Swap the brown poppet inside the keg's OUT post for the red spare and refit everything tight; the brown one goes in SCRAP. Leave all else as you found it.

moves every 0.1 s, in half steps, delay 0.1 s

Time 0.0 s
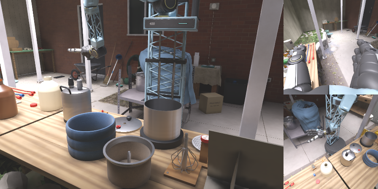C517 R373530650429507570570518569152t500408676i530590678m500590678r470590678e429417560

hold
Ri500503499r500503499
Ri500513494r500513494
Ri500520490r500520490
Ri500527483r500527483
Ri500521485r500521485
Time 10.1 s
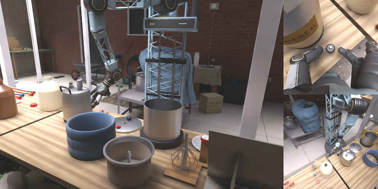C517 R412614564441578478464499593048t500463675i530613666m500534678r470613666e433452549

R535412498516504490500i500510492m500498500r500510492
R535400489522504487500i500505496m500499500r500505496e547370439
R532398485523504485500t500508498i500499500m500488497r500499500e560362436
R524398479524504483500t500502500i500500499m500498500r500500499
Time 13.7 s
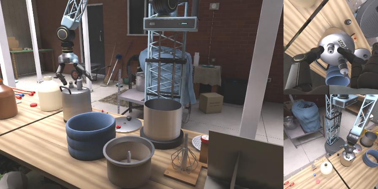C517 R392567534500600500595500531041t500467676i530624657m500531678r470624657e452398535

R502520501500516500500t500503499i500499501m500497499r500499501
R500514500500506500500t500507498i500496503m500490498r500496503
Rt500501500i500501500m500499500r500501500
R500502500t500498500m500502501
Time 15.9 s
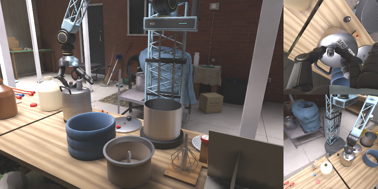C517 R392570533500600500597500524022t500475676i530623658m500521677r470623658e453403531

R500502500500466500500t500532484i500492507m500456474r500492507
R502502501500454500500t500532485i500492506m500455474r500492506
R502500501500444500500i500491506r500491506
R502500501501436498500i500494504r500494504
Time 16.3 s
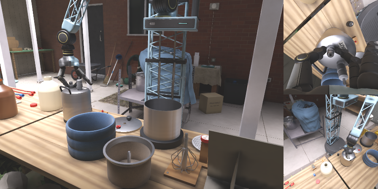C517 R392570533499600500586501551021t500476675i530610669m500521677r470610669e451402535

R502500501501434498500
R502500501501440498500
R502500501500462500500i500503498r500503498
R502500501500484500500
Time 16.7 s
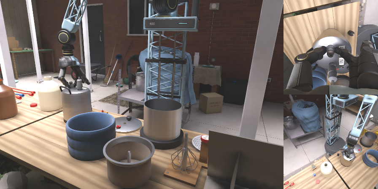C517 R392570533499600500560500580021t500476675i530604673m500520677r470604673e448400539

hold
hold
R502498501501484498500t500516494i500502499m500477490r500502499
R502498501501464498500t500499500i500501500m500499500r500501500
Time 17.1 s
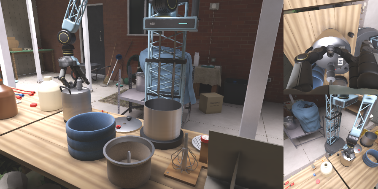C517 R392570533500600500556500583021t500476675i530604673m500521677r470604673e448400539

R502498501501442498500t500501500m500499500
R502500501500424500500t500501500i500499500
R501500503500414500500t500501500i500513491m500499500r500513491
R501500503498414499500t500504499i500520485m500492498r500519486e473490545
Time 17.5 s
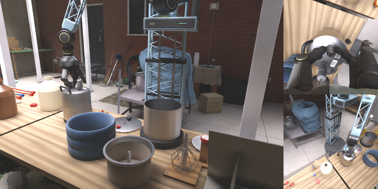C517 R392570534500600500509500600025t500474676i530604673m500522678r470606671e444398545

R499500502499414497500t500509497i500515489m500487495r500512491
R499500502501418498500t500508498i500502498m500489496r500501499
R500500500500434500500t500502499i500494504m500497499r500494504
R500500500500456500500t500499500i500494504m500502500r500495504
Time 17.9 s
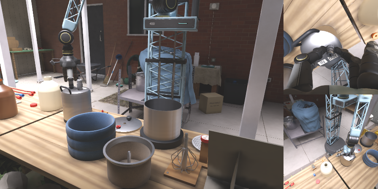C517 R392570534500600500458500591023t500474676i530612667m500521677r470614666e441398550

R500500500500490500500m500502500e495498511
R500500500500526500500t500499500m500502500
R500500500500568500500t500498500m500502500
R501500498500600500500t500496500m500504500
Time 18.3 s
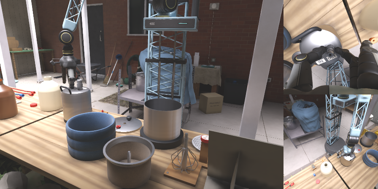C517 R392570534500600500467500594028t500472676i530604673m500524678r470610669e440398551

R501500498500614500500t500496500
R503500499502616501500
R502500501502614501500
R501500498502614501500t500502500i500521484m500499500r500515488e534512450
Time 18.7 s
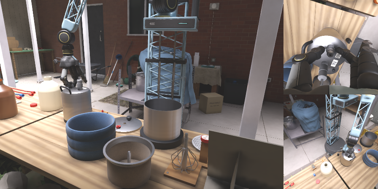C517 R392570534501600500538500592035t500469676i530604673m500527678r470610669e445399544

R501500498502612501500t500505500m500496500
R500500500502608501500
R501500498501584503500t500505500
R501500498499554502500t500502499m500497499r500501499
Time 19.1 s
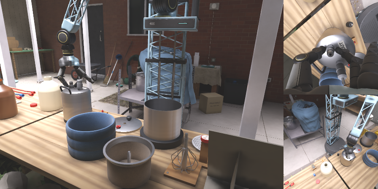C517 R392570533500600500593500538028t500472676i530621660m500524678r470624658e452402533

R500500500500514500500t500506498i500500499m500491497r500498502
R499500502501476498500t500510497i500496503m500485495r500493506
R499500502500436500500t500511497i500493506m500484495r500492507
R499498502500408500500i500494505m500484495r500492507
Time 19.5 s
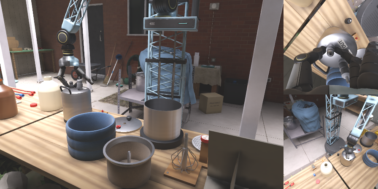C517 R392570533500600500590500543023t500475675i530615666m500522677r470619662e452402533

R498498504500392500500i500495503r500492506e466480550
R498500504500386500500i500496503r500493505
R496500503498384499500i500498501r500494504
R496500503498384499500r500494504
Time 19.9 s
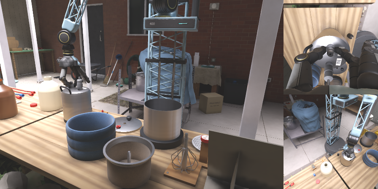C517 R392570533500600500541500591023t500475675i530607671m500522677r470611668e447400540

R497500501500384500500
R496500500500386500500t500508498i500498501m500487496r500496502
R496500500500408500500t500503499i500499501m500495498r500500499
R496500500498438499500t500499500m500501500r500503498
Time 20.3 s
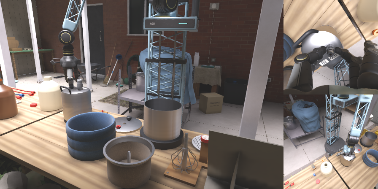C517 R392570534500600501462499593023t500475675i530607670m500521677r470605672e442398549

R496500498498468499500
Rm500501500
Rt500499500m500501500
Rt500498500m500502500
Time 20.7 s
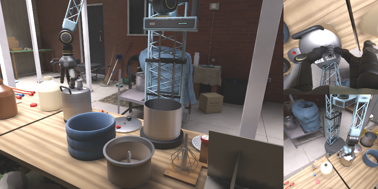C517 R392570534500600500444500583027t500473676i530607671m500523678r470609669e439397553

Rt500497500m500503500
R502500501500502500500
R502500501500514500500t500499500i500505496m500502500r500504497
R504498502500530500500e504500493
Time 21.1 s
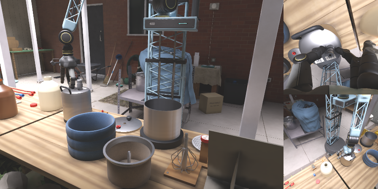C517 R392570534500600500447500585032t500471676i530608670m500526678r470609669e439397553

R504498502500562500500i500507495m500501500r500506495
R502500501502594501500i500510493m500501500r500509493
R503500499502612501500t500499500i500510492m500501500r500510493
R502500496502614501500e530508455
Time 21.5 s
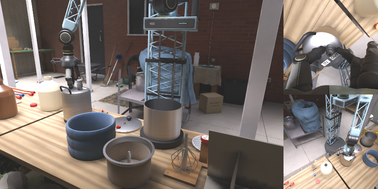C517 R392570534500600500493500600033t500471676i530617664m500527678r470617663e442398549

R500500500500614500500i500505496r500504497
R501500503500614500500t500501500i500504496r500503497
R503500499502612501500t500504500m500496500r500502498
R505500496502610501500t500505500
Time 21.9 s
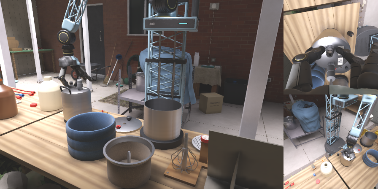C517 R392570534501600500569500572034t500470676i530623658m500527678r470623659e448400540

R502500496502590501500t500501500m500496500
R499500502502562501500t500502499i500500501m500498499
R499500502500520500500t500505498i500496503m500493498r500500499
R499500502500484500500t500510497i500493506m500488496r500496503
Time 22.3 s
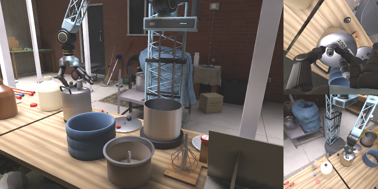C517 R393570533500600500597500524026t500473675i530624658m500522677r470620661e454403530

R501500503500446500500t500511496i500492506m500487495r500493505
R501500503500416500500t500512496i500492506m500486495r500494504
R501498503500396500500t500512497i500492506r500497502
R501498503500388500500t500511497i500492505r500499500e464478553
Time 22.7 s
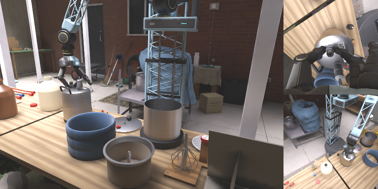C517 R392570534500600500572500570023t500474675i530614665m500520676r470607671e450401536

R499498502498384499500i500492505
R499500502498384499500i500492505
R499500502498384499500i500492505r500504497
R500498500500386500500i500492504
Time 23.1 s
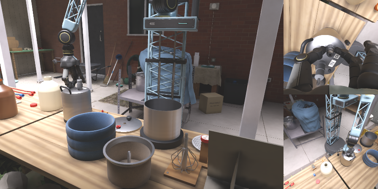C517 R392570534500600500507500600023t500474675i530605671m500520676r470603674e444398545

R500498500500402500500t500506498i500498501m500493498r500503498
R500500500500430500500t500499500i500505497m500499500r500501499
Rm500501500
R502500501500508500500t500499500
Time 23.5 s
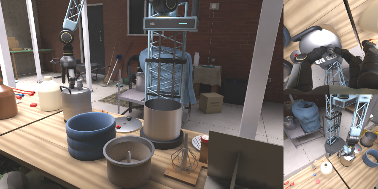C517 R392570534500600500447500585026t500473676i530605671m500522677r470598676e440397552

R502500501500548500500t500499500m500501500
R503500499500586500500t500499500i500502499m500502500r500507496
R501500498500608500500t500498500i500504498m500503500r500510494e524504463
R501498498500616500500t500498500i500503498
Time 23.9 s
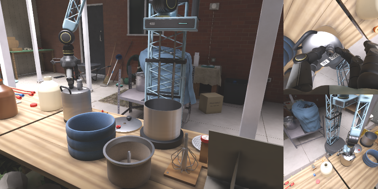C517 R392570534500600500487500599029t500472676i530607670m500523677r470599676e442397549

R500500500500616500500i500505497m500502500r500509494
R503500499500614500500i500510493m500502501r500510494
R503500499502612501500t500503500i500515489m500498501r500522483
R501500498502612501500t500504500m500497501
